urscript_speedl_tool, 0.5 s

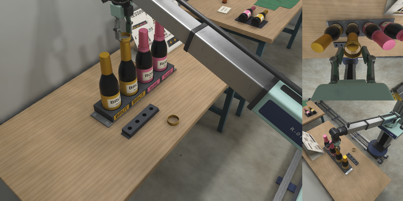R -113 553 952, 0 100 0, 62 0 79, 52. Camera 911, 0 70 71, 100 0 0

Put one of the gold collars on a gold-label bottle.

speedl(in_tool([-0.002, 0.001, 0.127, 0.00, 0.00, 0.02]), a=5)
rq_move(128)
